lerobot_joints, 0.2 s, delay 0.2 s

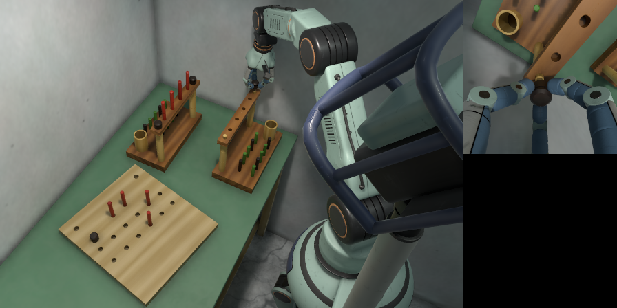R joints 46 38 79 5 58 -54, 413 -427 242, 3 -2 -100, 100 9 3, 21, tips 0 -16 147, 15 9 147, -19 11 146. Torso joints 308. Camera 98 601 1207, 21 -58 -78, -90 -42 7
{"j1.pos": 46.2, "j2.pos": 37.5, "j3.pos": 78.8, "j4.pos": 5.1, "j5.pos": 58.0, "j6.pos": -53.7, "grip.pos": 15, "thumb_x.pos": 0.0, "thumb_y.pos": -15.8, "thumb_z.pos": 146.7, "index_x.pos": 15.3, "index_y.pos": 9.3, "index_z.pos": 146.6, "middle_x.pos": -18.5, "middle_y.pos": 10.8, "middle_z.pos": 146.0, "t1.pos": 308.3}

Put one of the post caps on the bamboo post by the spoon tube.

{"j1.pos": 45.8, "j2.pos": 38.3, "j3.pos": 79.1, "j4.pos": 4.4, "j5.pos": 57.6, "j6.pos": -53.0, "grip.pos": 4, "thumb_x.pos": 0.0, "thumb_y.pos": -12.4, "thumb_z.pos": 145.0, "index_x.pos": 11.2, "index_y.pos": 6.3, "index_z.pos": 145.5, "middle_x.pos": -15.0, "middle_y.pos": 9.2, "middle_z.pos": 144.6, "t1.pos": 308.3}
